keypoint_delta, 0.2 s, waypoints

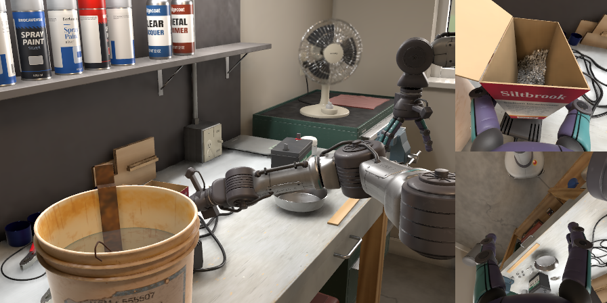R 328 274 866, 0 100 0, -98 0 -21, 83, tips 0 -50 96, 8 49 97, -8 49 97. L -118 414 910, -82 43 37, 41 0 91, 53, tips 0 32 96, 8 -32 97, -8 -32 97. Camera 548, 0 30 95, 100 1 0

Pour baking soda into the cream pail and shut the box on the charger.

R500500500 L500500500502500505498500495t500503500i500497500m500497500
